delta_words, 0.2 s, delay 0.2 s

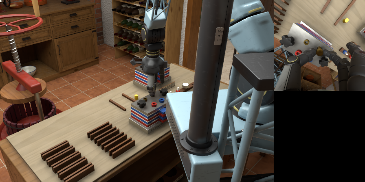R 70 648 1108, 2 100 2, 23 -2 97, 19, tips 0 -22 176, 30 95 176, 0 21 178, -30 95 176. Base. Camera 810, 0 51 86, 100 1 0

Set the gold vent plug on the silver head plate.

R left 2 down 1 cw 38 close 14t500504499i500503499m500492497r500503499 B500500500
